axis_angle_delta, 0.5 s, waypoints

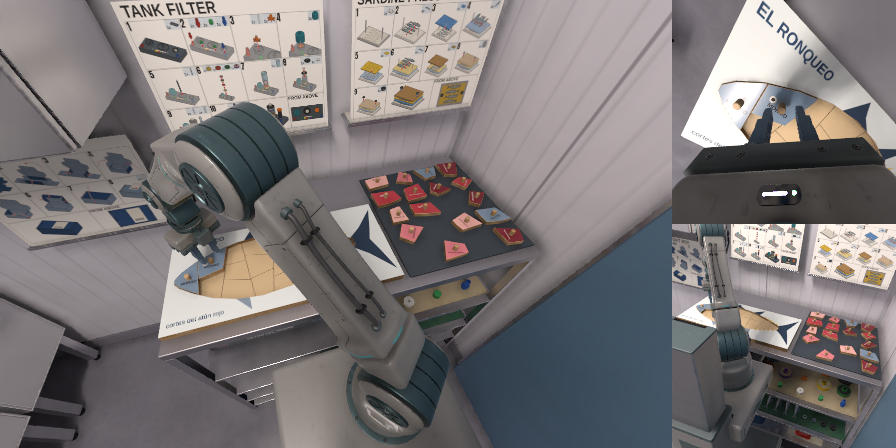R 482 336 63, 0 0 -100, 68 -73 0, 33. Base. Head -17 49. Camera -2 128 640, 63 -19 -75, -29 -96 0

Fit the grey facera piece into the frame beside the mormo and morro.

position: 4.4 -18.3 1.6; rotation: 0.29 -0.39 -0.87 10.0
base: 0.0 0.0 0.0
